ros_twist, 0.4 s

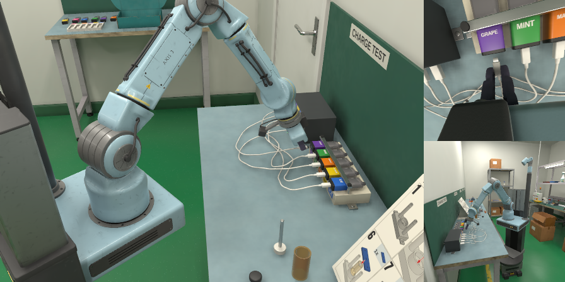R 600 -146 857, 34 -24 -91, -60 -80 -1, 10. Base. Camera -250 -754 1525, 53 65 -54, 76 -65 -3

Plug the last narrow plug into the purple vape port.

twist: {linear: {x: 0.029, y: -0.020, z: -0.002}, angular: {x: 0.00, y: 0.00, z: 0.00}}
gripper: {position: 0.000}
cmd_vel: {linear: {x: 0.000, y: 0.000}, angular: {z: 0.000}}
